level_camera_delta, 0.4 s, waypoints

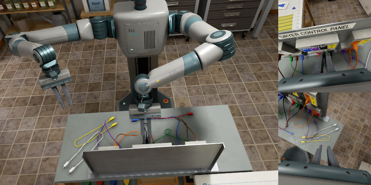R -383 776 588, 12 95 -29, -93 0 -37, 22. L -9 832 422, 2 87 -50, -100 0 -4, 11. Base. Camera 1002, -4 77 64, 100 5 0

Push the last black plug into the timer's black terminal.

R500500500 L501500482500500500489 B500500500
